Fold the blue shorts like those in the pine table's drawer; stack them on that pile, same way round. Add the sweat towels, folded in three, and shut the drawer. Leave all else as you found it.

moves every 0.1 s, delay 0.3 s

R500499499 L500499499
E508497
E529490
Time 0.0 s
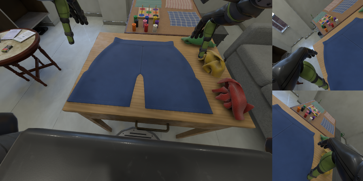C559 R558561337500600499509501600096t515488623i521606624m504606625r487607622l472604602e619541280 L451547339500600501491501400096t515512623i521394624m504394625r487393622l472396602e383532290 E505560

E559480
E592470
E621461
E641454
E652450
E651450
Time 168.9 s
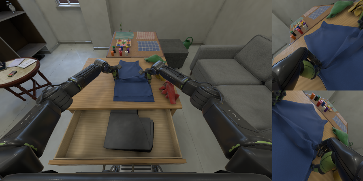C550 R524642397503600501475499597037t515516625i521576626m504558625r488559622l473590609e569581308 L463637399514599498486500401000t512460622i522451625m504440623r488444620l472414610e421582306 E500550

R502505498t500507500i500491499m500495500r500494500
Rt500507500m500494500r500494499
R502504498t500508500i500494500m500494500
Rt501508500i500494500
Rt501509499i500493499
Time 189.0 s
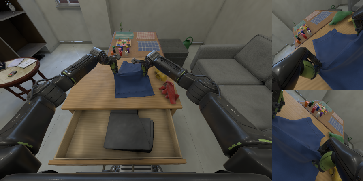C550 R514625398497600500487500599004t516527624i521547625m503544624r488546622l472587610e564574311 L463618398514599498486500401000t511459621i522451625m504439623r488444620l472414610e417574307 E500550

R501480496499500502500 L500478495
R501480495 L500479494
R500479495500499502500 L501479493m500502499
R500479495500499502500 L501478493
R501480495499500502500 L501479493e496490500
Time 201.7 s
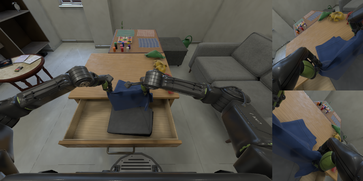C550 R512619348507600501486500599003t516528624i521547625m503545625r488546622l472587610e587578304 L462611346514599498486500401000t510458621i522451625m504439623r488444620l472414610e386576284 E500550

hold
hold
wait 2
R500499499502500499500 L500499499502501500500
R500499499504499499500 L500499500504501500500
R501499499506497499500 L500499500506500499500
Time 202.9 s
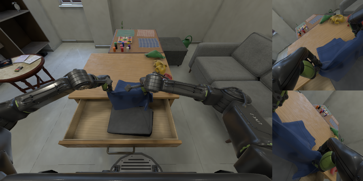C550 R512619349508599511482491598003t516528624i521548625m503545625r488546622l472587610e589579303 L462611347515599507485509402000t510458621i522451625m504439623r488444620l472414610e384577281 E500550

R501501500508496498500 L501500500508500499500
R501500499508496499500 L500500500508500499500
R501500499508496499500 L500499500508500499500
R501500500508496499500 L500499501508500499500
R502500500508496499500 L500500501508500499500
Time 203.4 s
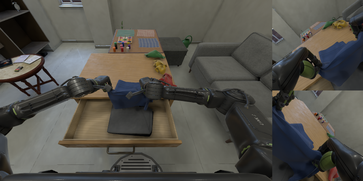C550 R512620350509596526474477594003t516529624i521548625m503545625r488546622l472587610e591580301 L462612348517596522486524404000t510458621i522451625m504439623r488444620l472414610e382579276 E500550

R502500500508496499500 L500500500508500499500
R501501500508496498500t503535485 L500500500508500499500
R501501500508495498500 L500500500508500499500
R501500500508495499500 L500500500508500499500
R501500499508496499500 L500500500508500499500
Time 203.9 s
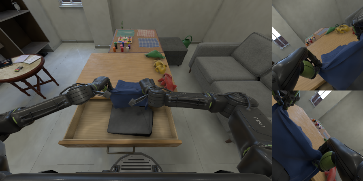C550 R512620351509590542465463586003t517529624i522549625m503545625r488546622l472587610e594582299 L461612350519591537487540409000t510458621i522451625m504439623r488444620l472414610e381582272 E500550

R501500499507497499500 L501500501508500499500
R501500500506497499500e504499498 L501500500507500499500
R501500500505497499500 L501500500505501499500
R501499500504498499500 L500499500503500500500
hold
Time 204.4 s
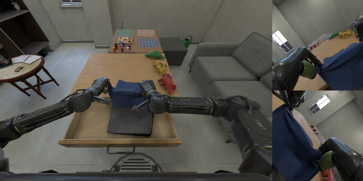C550 R512621351507584554458453578003t517530624i522550625m503545625r488546622l472587610e596583297 L462613351521584549488552416000t510458620i522451625m504439623r488444620l472414610e381586268 E500550

hold
hold
hold
hold
R502499500
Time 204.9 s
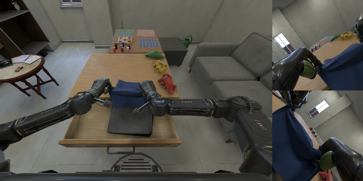C550 R512621352507582557457451576003t517530624i522550625m503545625r488546622l472587610e596583296 L461613351521583551488554417000t510458620i522451625m504439623r488444620l472414610e381587268 E500550

hold
hold
hold
hold
hold
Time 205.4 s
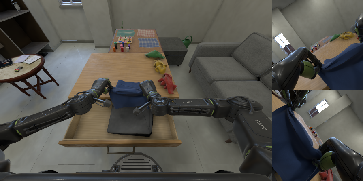C550 R513621352507582557457451576003t517530624i522550626m503545625r488546622l472587610e597583296 L461613351521583551488554417000t510458620i522451625m504439623r488444620l472414610e381587268 E500550

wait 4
R501503499 L500501499
R501507499500499501500 L500504500
R500512499 L500507500
R501514499500499501500 L500509500500500499500
R500514499499499501500 L500510500
R501513499499499501500 L500508500
R500512499 L500507499
R500510499500499501500 L500506499
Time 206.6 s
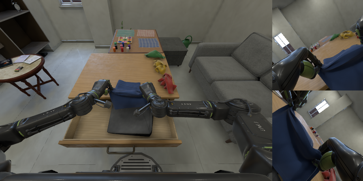C550 R513626352505582557456451575003t517530624i522550626m503545625r488546622l472587610e597586294 L461616352522583551488554417000t510458620i522451625m504439623r488444620l472414610e382589267 E500550

R500507499e500501500 L500505499
R501506498500500501500 L501504498e500499501
R500504496 L501504495
R500503493499500501500 L500502492
R500503490 L500502488
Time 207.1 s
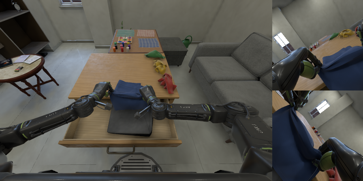C550 R512632352503583556456451575003t517530624i522550626m503545625r488546622l472587610e597588293 L461620352522583551488554417000t510458620i522451625m504439623r488444620l472414610e382590266 E500550

R501502489500501500500 L500501485
R500501487500502500500 L500501484
R500501486 L500502483499500500500
R500502486500501501500 L501502483
R500502487499501501500 L501502483
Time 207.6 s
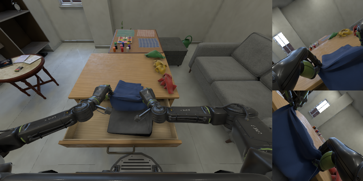C550 R512634347503584555458451577003t517530624i522550626m503545625r488546622l472587610e597591291 L461623346522583551488554417000t510458620i522451625m504439623r488444620l472414610e380590262 E500550

R500503487 L500502484499500501500
R500502488499501500500 L500502486
R500503487e498503499 L501503487499501500500
R500504487499502501500e498504499 L501504487499501500500
R500504487499502501500 L500504487498500500500
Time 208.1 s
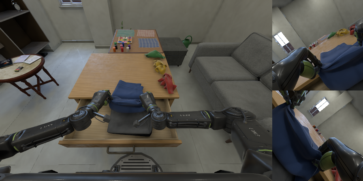C550 R512636340503584554460451578003t517530624i522550625m503545625r488546622l472587610e597594289 L461624338521584550488553416000t510458620i522451625m504439623r488444620l472414610e379590258 E500550

R500504487499502501500 L500504487
R500504488498502501500 L501504487499500501500
R500504487498502501500 L501505487498500501500
R500504488498502501500 L500505488498500500500
R500505487498501501500 L500505488498500500500
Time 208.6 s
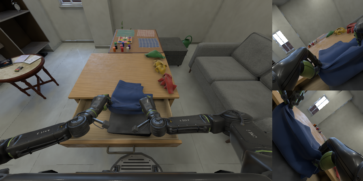C550 R512638334503585552463453580003t517530624i522550625m503545625r488546622l472587610e596597288 L461627332522585548488551415000t510458620i522451625m504439623r488444620l472414610e378590255 E500550

R500504488499501501500 L501505488498500500500
R501504489498502501500 L501506488498500501500
R501504489498502501500 L500506489498500501500e498498498
R500504489498502501500 L500506489498500500500e498497498
R500505489498502501500 L501506489498500500500
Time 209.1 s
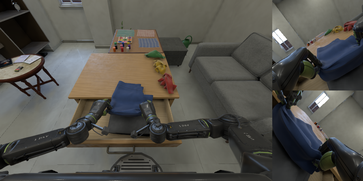C550 R511641327503587549467455583003t517530624i522550625m503545625r488546622l472587610e595600285 L461630325521587545488548413000t510457620i522451625m504439623r488444620l472414610e377590252 E500550

R501504490498502501500 L501507489498500500500
R501504491498502501500e499502499 L501507489498500501500
R500505491498502501500 L500508490498500501500
R501505491498501501500 L501508490498500500500
R501505490497501501500 L500508490497500500500
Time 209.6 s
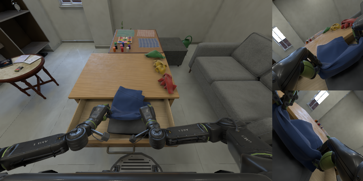C550 R511644321503589545471458586003t517530624i522550625m503545625r488546622l472587610e594603283 L461635319520589541487544411000t510457620i522451625m504439623r488444620l472414610e377590251 E500550

R501504491497502501500 L501508490497500501500
R500504492497502501500 L501508491497500501500
R500504493498502500500 L500508492
R500503494498501500500 L500507493498500500500
R501502495 L500505494
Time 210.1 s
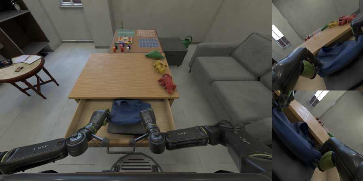C550 R511647317503591541474461588003t516530624i522550625m503545625r488546622l472587610e593605281 L461640314520591538487540409000t510457620i522451625m504439623r488444620l472414610e377591249 E500550

R501501496499501501500 L501503496
hold
L501500499
hold
hold
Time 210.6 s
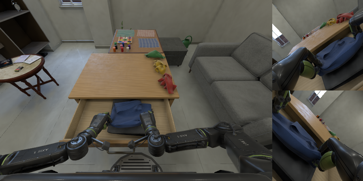C550 R511649315503592538476463590003t516530624i522550625m503545625r488546622l472587610e593606280 L461643312520591535487538409000t510457620i522451625m504439623r488444620l472414610e377592247 E500550

L500499500
hold
R501500499499500500500 L500499499499500500500
R501501498 L501501498
R501501497498500500500 L501502498498500501500
R501501496497501500500 L501503497497500501500
R501501496497501500500 L500503497497500501500
R500502496497500500500 L500504496497500501500
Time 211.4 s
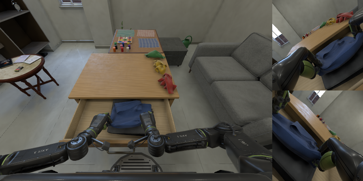C550 R511649314503593537476464590003t516530624i522550625m503545625r488546622l472587610e593606280 L461644311520592534487537408000t510457620i522451625m504439623r488444620l472414610e377592247 E500550

R500502496497500500500 L501504496497500501500
R501502496497501500500 L501504497497501500500
R501502496497501500500 L501504497497501500500
R501502496497501500500 L500503497497500501500
R501502496497501500500 L501503497
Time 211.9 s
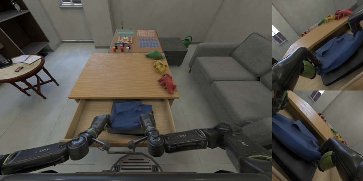C550 R511651312504595532478470593003t516530624i522549625m503545625r488546622l472587610e592607280 L461647309518594528486531406000t510457620i522451625m504439623r488444620l472414610e377592248 E500550

R501503497497501501500 L501503497498500500500
R500503497497501501500e499499502 L501504496497500500500
R501503497497501500500 L500504497496500501500
R501502497497501500500 L500504497497500501500
R501502497497501500500 L501504498497500501500
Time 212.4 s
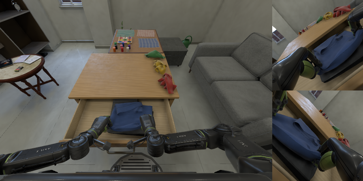C550 R511653310503596527479474594003t516530624i522549625m503545625r488546622l472587610e592607279 L461649308518595524486527405000t510457620i522451625m504439623r488444620l472414610e378592248 E500550

R500503497497501500500 L501504497497500500500
R500504497496501500500 L501504497497500500500
R501503497496501500500 L500505497497500501500
R501503497497501501500 L500504498497500501500
R501503497497501501500 L501504498497500500500
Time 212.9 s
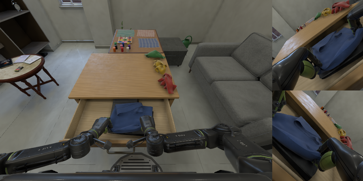C550 R511655309504597522481479596003t516530624i522549625m503545625r488546622l472587610e591608279 L461651306517597519486521403000t510457620i522451625m504439623r488444620l472414610e378593249 E500550

R501502498 L501503498497500500500
R500501498498500500500 L501502498
L500500499499500501500
hold
hold
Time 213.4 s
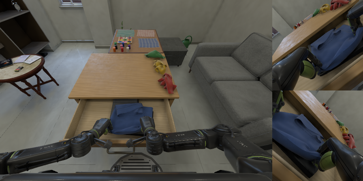C550 R511656307504598517483484597003t516529624i522549625m503545625r488546622l472587610e591608279 L461654305516598513486516402000t510457620i522451625m504439623r488444620l472414610e379593250 E500550

hold
hold
hold
L500500500
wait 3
R501500500t502531487i497482491m502495496r499503500l500501500 Lt508481491i497517491m500501499r500499501l500501500
Rt501516495i499498498m501507501r499509501l500495501 Lt506496499i499502498m500497501r500493501l500506500
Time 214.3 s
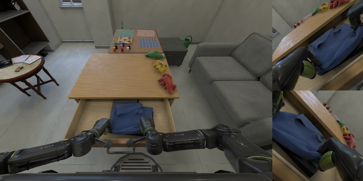C550 R511656307504599516483485597003t516529624i522549625m503545624r488546622l472587610e591608279 L461654305516598513485515402000t510457620i522451625m504439623r488444620l472414610e379593250 E500550

Rt499499499i500516500m500519501r498520501l501489500 Lt505514503i500485500m500492502r500488502l500507500
Rt499491501i500521500m500520501r499519500l501488499 L501499500t505521504i500480500m500491502r500489501l500509499
Rt499488501i499519499m501516499r500515499 Lt505522504i499480500r500491501l500506499
Rt499489501m501513500l500499499 Lt501511502i499489500r500495500
Rt500497500i499503500m500506500r501505500l500501500 Lt500503500i499497500l500501500
Rt500501500
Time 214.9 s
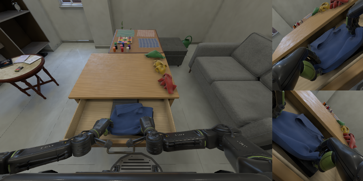C550 R511657307504599516483485597030t515523624i522570625m504566625r486568622l473575609e591608279 L461654305516598513485515402030t515475624i522432625m504430625r488431622l473425609e379593250 E500550

Ri500499500
Rl500499500
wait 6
R500499501 L501499501
R500498505498500500500 L501498504499500500500
R500495507 L501496507498500500500
R501493507498500500500 L501493507498500500500
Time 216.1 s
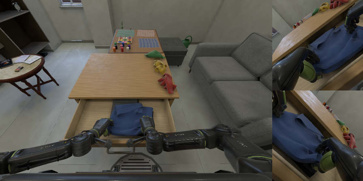C550 R511657307504599516483485597036t515521624i521573625m504572625r487573622l472575609e591608279 L461654305516598513485515402034t515478624i521429625m504429625r488428622l472426609e379593250 E500550

R502491505 L500491505
R503488503 L499489503499500500500
R503486500 L499488501e497492505
R504485500 L498487501e497492504
R505486500 L498487501e496493502
